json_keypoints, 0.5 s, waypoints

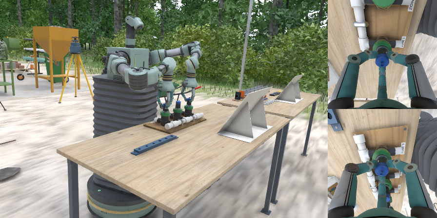R 376 -175 136, 0 0 -100, -62 78 0, 24, tips 0 -21 146, 17 9 145, -18 9 146. L 446 75 136, 0 1 -100, -96 -27 0, 24, tips 0 19 146, 17 -10 146, -18 -11 145. Base. Camera 922 -1572 484, -36 90 -24, 92 38 6
{"right": {"points": [376.5, -174.8, 255.7, 389.6, -191.9, 135.6, 362.3, -157.5, 135.8], "thumb": [0.0, -20.6, 145.8], "index": [16.8, 9.2, 145.1], "middle": [-17.9, 9.1, 145.5]}, "left": {"points": [445.8, 74.2, 255.9, 424.8, 68.8, 135.8, 467.2, 80.9, 136.0], "thumb": [0.0, 19.3, 145.5], "index": [17.2, -9.7, 145.7], "middle": [-18.4, -10.6, 145.4]}, "base": [0.0, 0.0, 0.000]}

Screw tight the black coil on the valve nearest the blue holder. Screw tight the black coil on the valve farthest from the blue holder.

{"right": {"points": [376.8, -173.6, 256.8, 384.8, -198.0, 136.8, 367.8, -149.5, 136.8], "thumb": [0.0, -24.9, 146.2], "index": [21.0, 11.4, 145.4], "middle": [-21.1, 11.5, 145.9]}, "left": {"points": [446.2, 74.4, 258.1, 420.8, 75.9, 138.1, 472.3, 73.1, 138.2], "thumb": [0.0, 23.4, 145.9], "index": [20.9, -11.7, 146.2], "middle": [-22.2, -12.8, 145.9]}}
